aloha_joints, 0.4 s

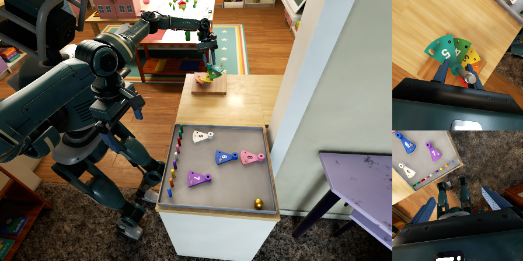R joints 129 38 -93 114 -53 97 -103, 332 -120 390, 0 0 -100, 0 -100 0, 110. L joints 59 96 -78 57 -46 79 -98, 315 662 151, 31 -39 -87, -78 -63 0, 40. Torso joints 374. Base. Camera 658 -411 801, -27 62 -74, 94 35 -4
[1.033, 1.681, -1.368, 0.999, -0.801, 1.372, -1.713, 0.36, 2.255, 0.667, -1.625, 1.984, -0.928, 1.691, -1.799, 1.00, 0.374, 0.000, 0.000, 0.000]

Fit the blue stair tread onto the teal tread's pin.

[1.039, 1.686, -1.351, 0.992, -0.816, 1.394, -1.707, 0.36, 2.256, 0.667, -1.625, 1.984, -0.928, 1.691, -1.799, 1.00, 0.374, 0.000, 0.000, 0.000]
